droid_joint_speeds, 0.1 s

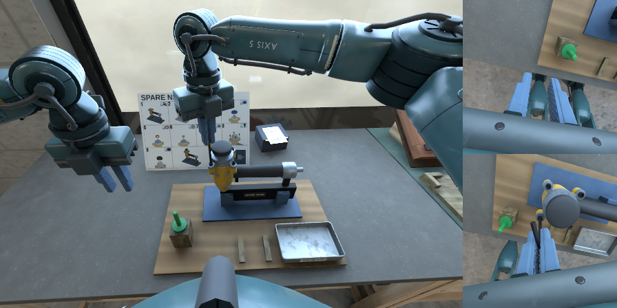R joints 104 6 -94 76 -75 92 -137, 474 30 314, -1 0 -100, 45 -89 -1, 4. L joints 90 55 -76 124 -83 101 -110, 367 201 290, 1 -1 -100, 0 -100 1, 24. Torso joints 458. Base. Head -3 42. Camera 113 -4 592, 74 -4 -67, -5 -100 0

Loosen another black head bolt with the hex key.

[0.18, -0.09, -0.32, -0.11, 0.29, -0.17, 1.86, 1.00, -0.03, 0.01, -0.02, 0.01, -0.03, -0.03, -0.01, 0.78, 0.013, 0.000, 0.000, 0.00, 0.00, 0.00]
